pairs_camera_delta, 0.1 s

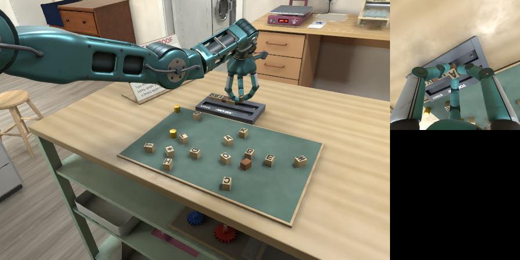R 159 -116 949, 11 80 59, -3 60 -80, 21, tips 0 -20 152, 12 7 150, -19 11 152. Base. Camera 494, -6 -83 -55

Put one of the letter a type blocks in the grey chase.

position x=+1 y=+3 z=+2 grip=-15 thumb thumb_x=+0 thumb_y=+3 thumb_z=-1 index index_x=+0 index_y=+0 index_z=+0 middle middle_x=+5 middle_y=-3 middle_z=-2
